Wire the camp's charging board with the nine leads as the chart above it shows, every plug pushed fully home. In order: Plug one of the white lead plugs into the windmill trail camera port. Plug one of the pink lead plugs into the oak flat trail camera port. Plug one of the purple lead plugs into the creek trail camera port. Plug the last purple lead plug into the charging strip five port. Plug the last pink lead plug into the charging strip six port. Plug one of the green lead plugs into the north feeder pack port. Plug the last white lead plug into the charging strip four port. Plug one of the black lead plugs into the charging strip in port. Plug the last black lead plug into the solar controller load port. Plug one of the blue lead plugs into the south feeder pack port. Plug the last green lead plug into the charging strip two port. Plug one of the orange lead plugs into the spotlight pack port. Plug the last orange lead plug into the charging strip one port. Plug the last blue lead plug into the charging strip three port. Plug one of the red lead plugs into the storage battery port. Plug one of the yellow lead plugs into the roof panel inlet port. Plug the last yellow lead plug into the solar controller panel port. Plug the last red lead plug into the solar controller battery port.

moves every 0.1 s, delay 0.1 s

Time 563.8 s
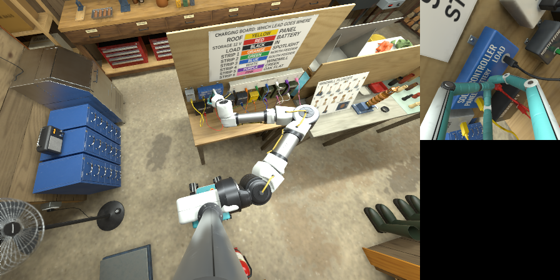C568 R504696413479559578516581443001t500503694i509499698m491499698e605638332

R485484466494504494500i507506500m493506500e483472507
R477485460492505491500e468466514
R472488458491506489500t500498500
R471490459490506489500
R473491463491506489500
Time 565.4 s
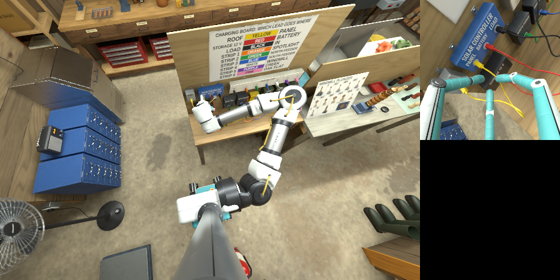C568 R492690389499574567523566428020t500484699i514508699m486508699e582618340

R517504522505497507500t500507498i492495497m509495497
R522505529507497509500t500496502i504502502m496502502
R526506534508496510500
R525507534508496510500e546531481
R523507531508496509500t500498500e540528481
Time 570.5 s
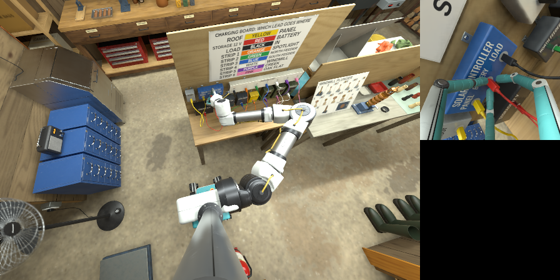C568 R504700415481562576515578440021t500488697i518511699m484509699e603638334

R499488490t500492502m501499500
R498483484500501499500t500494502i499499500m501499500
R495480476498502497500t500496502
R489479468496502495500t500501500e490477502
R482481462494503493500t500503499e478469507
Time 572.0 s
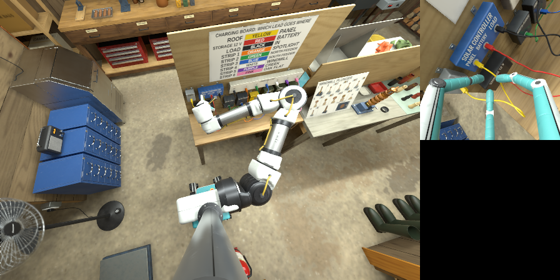C568 R492690389500574567522565428026t500480700i517510700m483510699e581618340

hold
R499495496498501500500t500495500i505503500m495503500
R500492492496501501500t500493500i506503500m494504500
R502485487492502503500
R505480481489504504500
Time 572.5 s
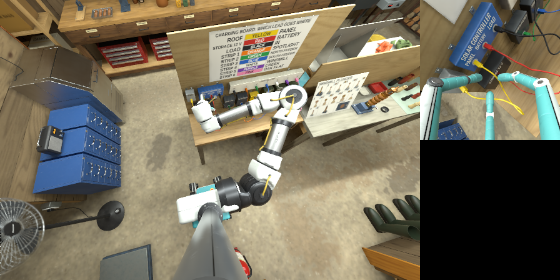C568 R492689387500576565521563426037t500475700i521512700m479513699e581617340

R507474476485505505500m499500500
R508471472482506505500
R507470471481506505500
R506472473483506504500
R504478478486505503500
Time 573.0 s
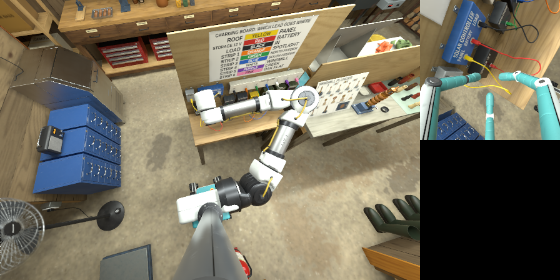C568 R495679376498589546510546412040t500473700i523513700m477513699e587611334

R502484484490504502500e507492492
R501490490
R500494494497501501500
hold
hold
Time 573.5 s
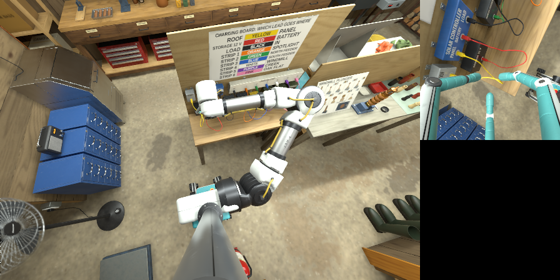C568 R496675372498593537506538408040t500473700i523513700m477513699e588609332

hold
hold
hold
hold
hold
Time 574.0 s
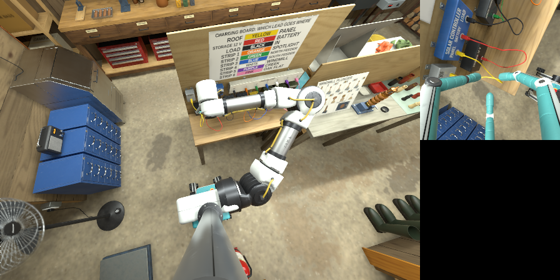C568 R496675371497593537506537407040t500473700i523513700m477513699e588609332

hold
hold
hold
hold
hold
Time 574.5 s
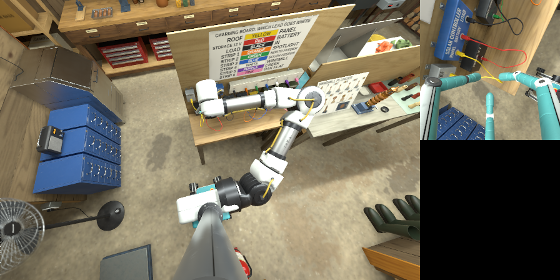C568 R496675371497593537506537407040t500473700i523513700m477513699e588609332

done
